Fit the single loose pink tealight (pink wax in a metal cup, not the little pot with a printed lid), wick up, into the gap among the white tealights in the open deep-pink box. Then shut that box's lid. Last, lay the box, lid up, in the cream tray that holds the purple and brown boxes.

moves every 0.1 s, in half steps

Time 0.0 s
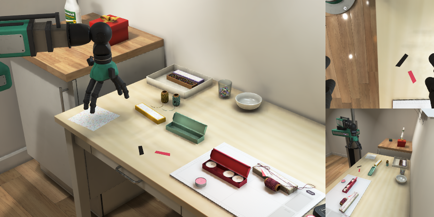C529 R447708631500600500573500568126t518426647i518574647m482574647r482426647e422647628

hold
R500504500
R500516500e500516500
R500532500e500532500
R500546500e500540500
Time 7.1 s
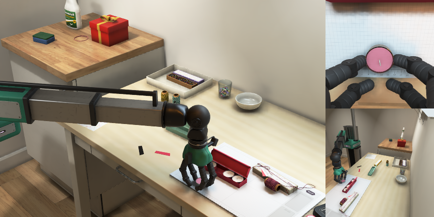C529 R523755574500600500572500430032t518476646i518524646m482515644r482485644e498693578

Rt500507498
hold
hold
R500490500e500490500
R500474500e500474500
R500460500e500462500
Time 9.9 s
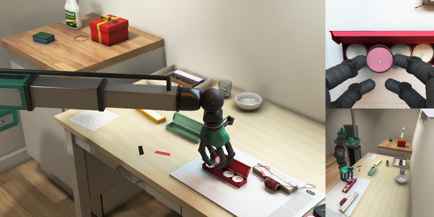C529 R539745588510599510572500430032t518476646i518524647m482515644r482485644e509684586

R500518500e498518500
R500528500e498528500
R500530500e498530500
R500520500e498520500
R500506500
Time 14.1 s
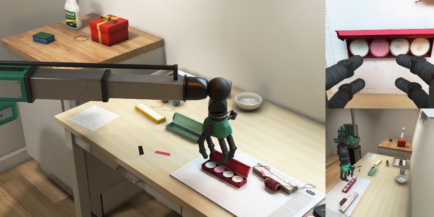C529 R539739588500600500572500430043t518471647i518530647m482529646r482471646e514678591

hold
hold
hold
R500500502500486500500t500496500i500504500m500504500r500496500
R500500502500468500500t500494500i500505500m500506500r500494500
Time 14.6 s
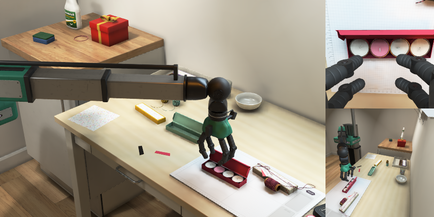C529 R539739589500600500575500434045t518470647i518530647m482530646r482470646e514678591

R502500504500454500500m500505500r500495500
R504500504500444500500
R506500502500440500500
R506500502500442500500
R508500502500442500500
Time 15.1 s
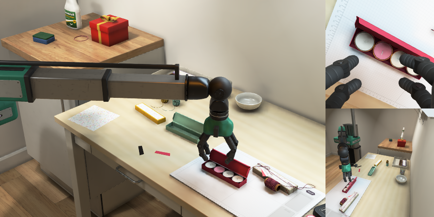C529 R540739589500600500598500479054t518465647i518534647m482535646r482465646e515678592

R512500502500440500500
R514500502500440500500
R516500502500440500500
R518500502500442500500
R518500502500442500500
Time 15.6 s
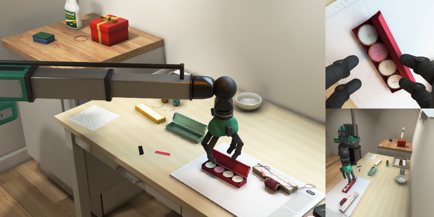C529 R544739590500600500593500536054t518465647i518534647m482535646r482465646e519678592

R518500502500446500500
R518500504500452500500
R516500504500462500500
R510500502500474500500
R504500502500486500500
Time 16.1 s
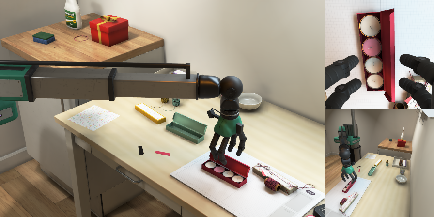C529 R548739591500600500571500570054t518465647i518534647m482535646r482465646e524678593

R502500502
hold
hold
hold
R500510500e498510500
R500526500e498526500
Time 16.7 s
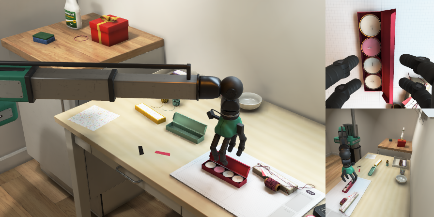C529 R548741591500600500570500572054t518465647i518534647m482535646r482465646e524679593

R500542500e498538500
R500546500e498544500
R500540500e498540500
R500524500e498524500
hold
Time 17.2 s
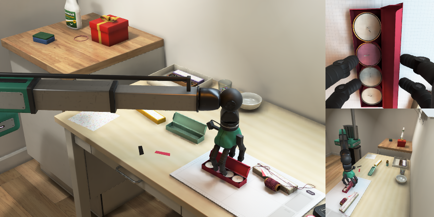C529 R548750591500600500570500572054t518465647i518534647m482535646r482465646e524689593

hold
hold
hold
R494500492
R486500486
R480500482
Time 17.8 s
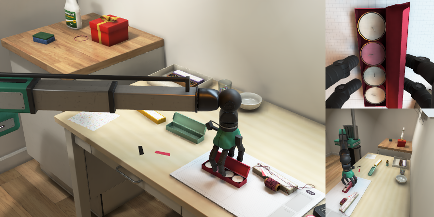C529 R547750589500600500570500572054t518465647i518534647m482535646r482465646e522688592

R478500478
R476500474
R476500476
R478500478
R480500480
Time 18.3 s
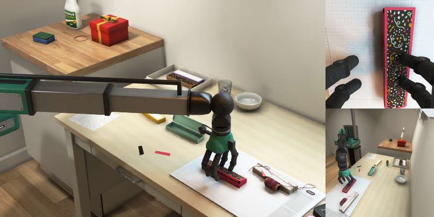C529 R541750583500600500570500572054t518465647i518535647m482535646r482465646e516688586

R484500484
R490500490
R496500494
R498500498
hold
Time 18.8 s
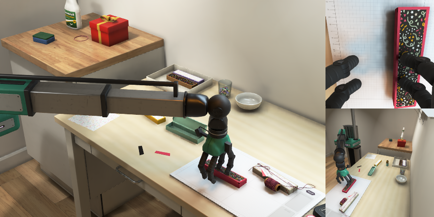C529 R538750580500600500570500572054t518465647i518535647m482535646r482465646e514688584

hold
hold
R500504500
R500508500
R500508500
hold
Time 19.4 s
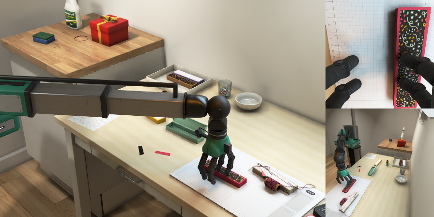C529 R538751580500600500570500572054t518465647i518535646m482535646r482465646e514690584

hold
R500502500500500500500
R500502500502500496500i500501501m500501501
R502500500506500494500
R508500506506500494500
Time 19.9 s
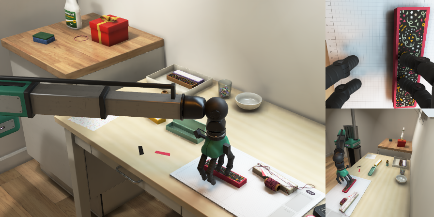C529 R538751580503600504570495571054t518465647i518535647m482535647r482465646e511690582

R514498512506500494500
R518498520
R524500524500500500500
R526500526496500504500
R520500520494500506500
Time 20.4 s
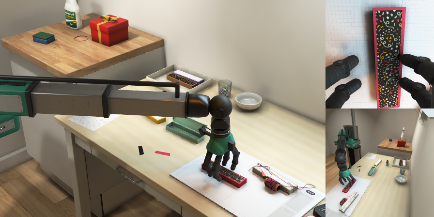C529 R544751586505600505570493571055t518465647i518536647m482536647r482465646e516690586

R514500514492500508500
R508500508492500508500
R504500504
hold
hold
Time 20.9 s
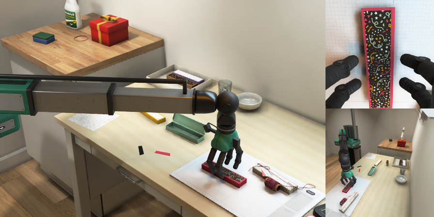C529 R546751588500600500570500571055t518465647i518536647m482536647r482465646e521690591

R500504500
R500512500e500512500
R500518500e500518500
R500514500e500514500
hold
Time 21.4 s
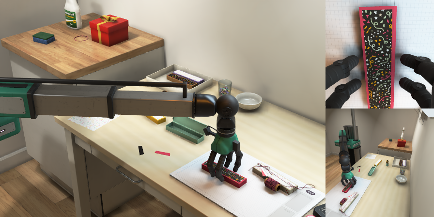C529 R546754588500600500570500571055t518465647i518536647m482536647r482465646e521693591

hold
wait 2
Rt500508500i500491500m500491500r500508500
Rt500502500i500497499m500497499r500503500
Rt500506499i500491498m500491498r500508499
Rt500505500i500494500m500495500r500505500
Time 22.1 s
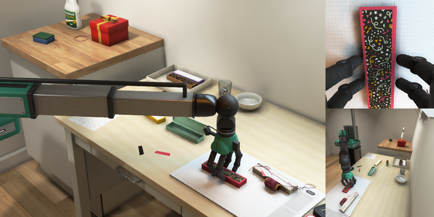C529 R546754588500600500570500571042t518470646i518528646m482528646r482471646e521693591

Ri500496500
Rt500504501i500500501m500496501r500499501
Rt500502499i500496499m500496499r500504499
Rt500505498i500491497m500491497r500510497
Rt500507497i500487496m500488496r500512496
Ri500489497m500490497r500511497
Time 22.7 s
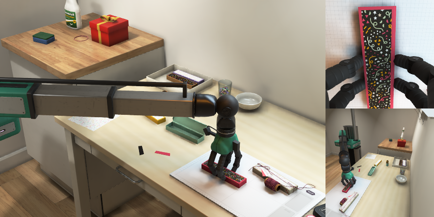C529 R546754588500600500570500571036t518474646i518525646m482525646r482474646e521693591

hold
hold
R500496500
R500484500r500510498e500484500
R500466500e500468500
R500452500e500458500
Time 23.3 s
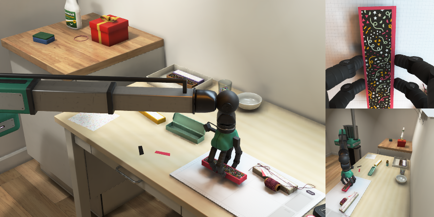C529 R546749588500600500570500571036t518474646i518525646m482525646r482474646e521689591

R500444500e500456500
R500444500e500456500
R500446500e500458500
R500450500e500458500
R500460500e500462500
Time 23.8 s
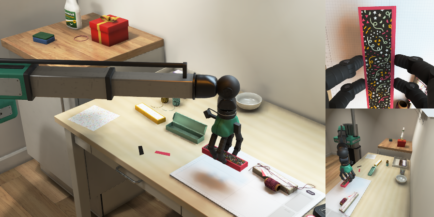C529 R546736588500600500570500571036t518474646i518525646m482525646r482474646e521676591

hold
hold
hold
R494500526
R487500554
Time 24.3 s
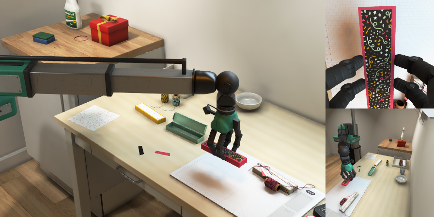C529 R545735592500600500570500571036t518474646i518525646m482525646r482474646e520674593

R481500578
R477500592
R474500600
R476500600
R476500600
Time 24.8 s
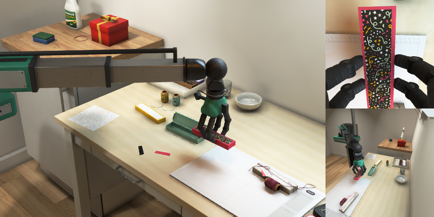C529 R538735618500600500570500571036t518474646i518525646m482525646r482474646e514674615

R476500600
R476500600
R476500600
R476500600
R476500600
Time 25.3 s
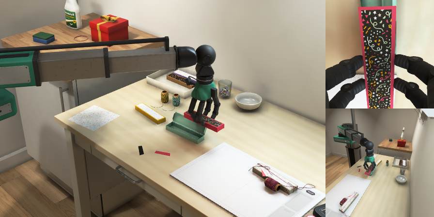C529 R532735646500600500570500571036t518474646i518525646m482525646r482474646e507674640

R474500600
R474500600
R476500598
R476500598
R476500600
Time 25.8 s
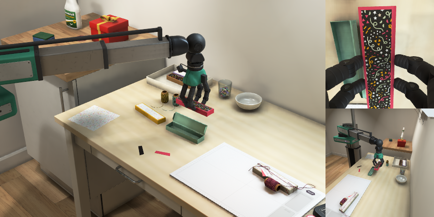C529 R525735674500600500570500571036t518474646i518525646m482525646r482474646e501674665

R476500600
R476500600500498500500
R476500600
R476500600
R476500598
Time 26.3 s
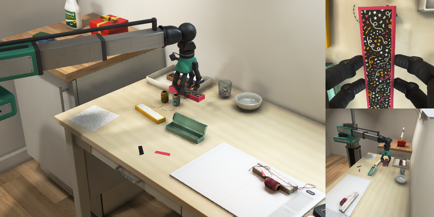C529 R518735702500600500569500572036t518474646i518525646m482525646r482474646e495674690

R476500598
R476500600
R476500600
R476500598
R476500598
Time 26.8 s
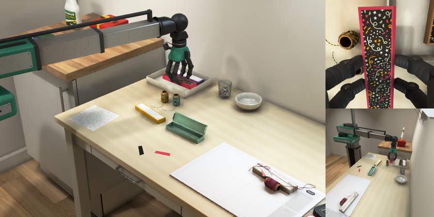C529 R511735730500600500569500572036t518474646i518525646m482525646r482474646e490674715

R476500598
R479500592
R481500580
R485500562
R489500544
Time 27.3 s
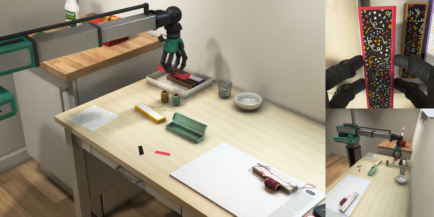C529 R506735752500600500569500572036t518474646i518525646m482525646r482474646e486674737

R494500522
Ri500490498m500489497
hold
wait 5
R500500502
R500500506
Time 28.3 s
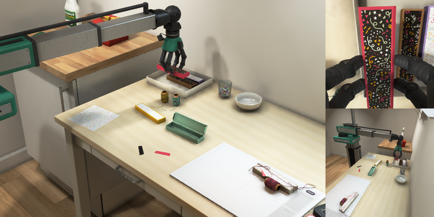C529 R506735754500600500569500572035t518474646i518525646m482525646r482474646e485674739

R500500508
R500500506
hold
hold
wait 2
R500504500
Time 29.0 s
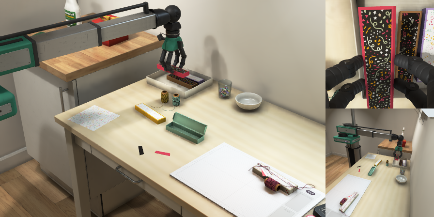C529 R506735755500600500569500572035t518474646i518525646m482525646r482474646e485674740

R500516500e502516502
R500532502e502532502
R500546502e502540502
R500554500e502544500
R500556498e502542500
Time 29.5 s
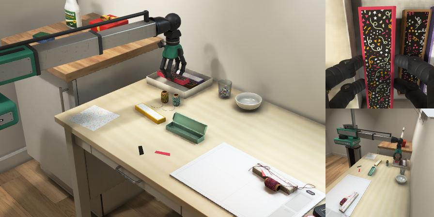C529 R506745755500600500569500572035t518474646i518525646m482525646r482474646e485682740

R500554500e502542500
R500552500e502542500
R500544500e502542500
R500526500e502528500
Rm500489497r500509498
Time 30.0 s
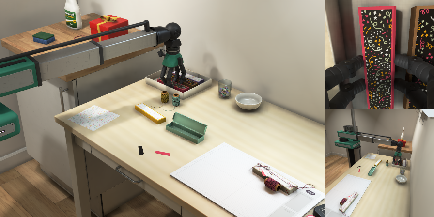C529 R506755755500600499569501572035t518474646i518525646m482525646r482474646e486693741

hold
Ri500491498m500492499r500512497
hold
Ri500491498m500492498
Rt500503500i500496499m500496499r500505499
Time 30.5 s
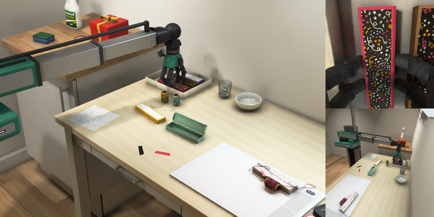C529 R506755755500600500569500572036t518474646i518525646m482526646r482474646e485693740

Rt500499500i500499500m500499500r500499500
Rt500498500i500501500m500501500r500498500
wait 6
Rr500499500
hold
hold
hold
R500490500e500490502
R500474500e500474502
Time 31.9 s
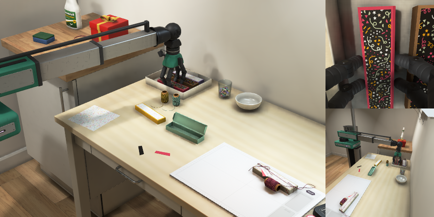C529 R506754755500600500569500572040t518471646i518527647m482527646r482472646e485692740

R498458500e500462500
R500448500i500502500m500501500e500456500
R500444500m500502500e502456502
R500444500t500499500i500502500r500499500e502458500
R500444500e502458502
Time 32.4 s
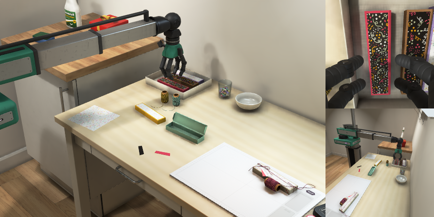C529 R506742755500600500569500572041t518471646i518529647m482529646r482471646e485680740

R500444502t500499501i500501500e502458502
R500450500e502458502
R500462500e502462500
hold
hold
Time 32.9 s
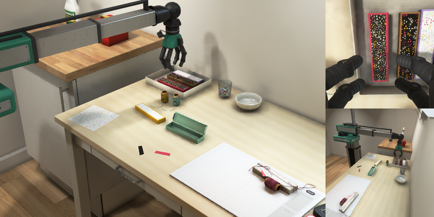C529 R506732755500600500569500572043t518470647i518529647m482529646r482471646e485670740

hold
hold
hold
hold
hold
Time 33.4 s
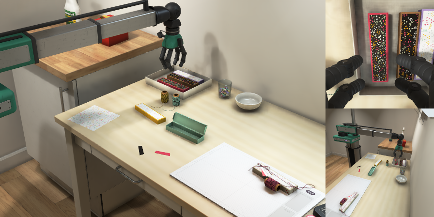C529 R506732755500600500569500572043t518470647i518529647m482529646r482471646e485671740

hold
hold
hold
hold
hold
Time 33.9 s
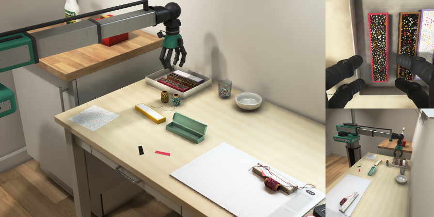C529 R506732755500600500569500572043t518470647i518529647m482529646r482471646e485671740

done
